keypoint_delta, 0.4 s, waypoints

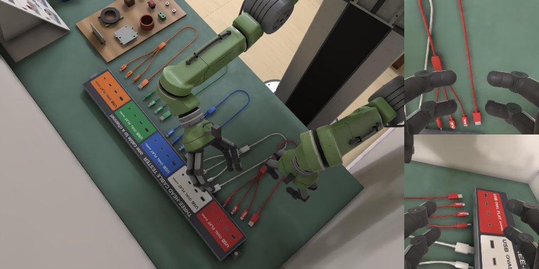R 101 874 225, 47 45 -76, -75 -26 -61, 79, tips 18 -47 147, 18 47 147, -18 47 147, -18 -47 147. L 274 902 228, 0 100 0, 69 0 -72, 30, tips 18 23 131, 18 -23 130, -18 -23 131, -18 23 130. Base. Camera 980, 6 93 36, 100 -6 0

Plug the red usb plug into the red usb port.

R500499500502502502496499496t500500500i500500500m500500500r500500500 L492565499499501508501501488t500496498i500507498m500507498r500493498 B500500500
